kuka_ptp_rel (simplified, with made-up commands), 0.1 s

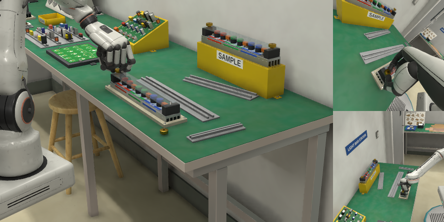R joints -31 14 102 -67 94 89, 562 133 59, 2 -4 -100, 29 -96 5, 5, tips 21 48 154, 25 84 156, 9 64 89, -14 61 80, -31 59 73. Torso joints 334. Base. Camera -588 -1281 688, 64 66 -39, 71 -71 -3

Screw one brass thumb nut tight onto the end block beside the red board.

PTP_REL {A1 0.32, A2 2.06, A3 -2.79, A4 -0.56, A5 4.64, A6 1.07}
GRIP(0.0)
